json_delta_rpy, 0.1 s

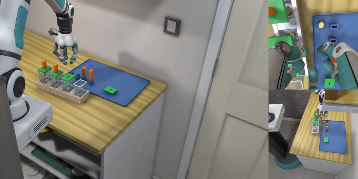R 594 102 150, 0 0 -100, 43 -90 0, 33, tips 0 -25 147, 23 -7 147, 14 20 146, -15 20 147, -23 -8 146. Base. Camera -540 -638 894, 79 26 -56, 36 -93 8

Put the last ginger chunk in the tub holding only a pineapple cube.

{"arm": {"position": {"x": 1.9, "y": 2.8, "z": -0.5}, "rotation": {"roll": -0.1, "pitch": 0.0, "yaw": -4.2}, "grip": 0.22}}
